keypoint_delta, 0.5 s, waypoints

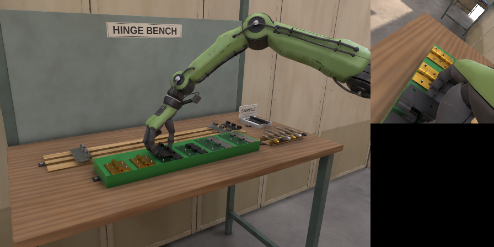R -70 361 903, 8 100 4, -84 8 -53, 41, tips 15 19 125, 24 75 125, 7 75 125, -10 43 56. Base. Camera 431, 1 29 96, 100 -2 0

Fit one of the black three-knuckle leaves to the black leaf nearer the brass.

R500506498487501495512499511t501511498i500494499m500495499r500500500 B500500500
